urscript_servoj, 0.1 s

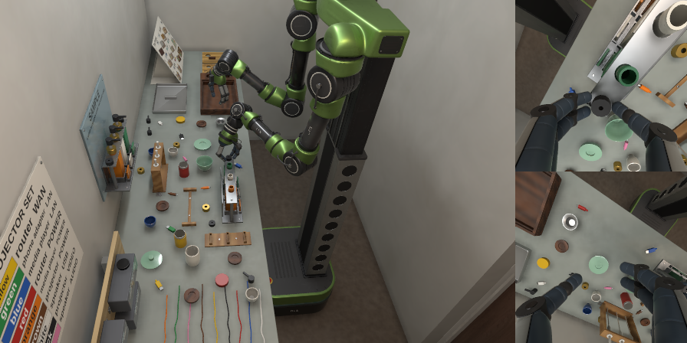R joints 19 -8 131 -22 -89 -150, 404 -375 276, 1 0 -100, -58 82 0, 53, tips 0 -36 145, 12 35 147, -12 35 146. L joints -55 4 97 -37 -95 -101, 368 -83 151, -5 -3 -100, 87 49 -5, 28, tips 0 24 145, 12 -21 146, -12 -22 146. Torso joints 829. Base. Camera 466 1187 1288, -13 -71 -69, -99 12 7
servoj([0.3271, -0.1327, 2.2798, -0.3861, -1.5452, -2.6212]) # right
rq_move(147) # right
set_thumb([0.000, -0.036, 0.145]) # right
set_index([0.012, 0.035, 0.147]) # right
set_middle([-0.012, 0.035, 0.146]) # right
servoj([-0.9534, 0.0678, 1.6946, -0.6428, -1.6593, -1.7670]) # left
rq_move(198) # left
set_thumb([0.000, 0.024, 0.145]) # left
set_index([0.012, -0.021, 0.146]) # left
set_middle([-0.012, -0.022, 0.146]) # left
set_torso([0.829])
set_base([0.000, 0.000, 0.0000])

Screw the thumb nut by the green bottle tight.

set_thumb([0.000, -0.035, 0.145]) # right
servoj([-0.9503, 0.1405, 1.6081, -0.6583, -1.9083, -1.4257]) # left
rq_move(213) # left
set_thumb([0.000, 0.021, 0.146]) # left
set_index([0.012, -0.016, 0.146]) # left
set_middle([-0.012, -0.018, 0.146]) # left
set_base([0.000, 0.000, 0.0001])
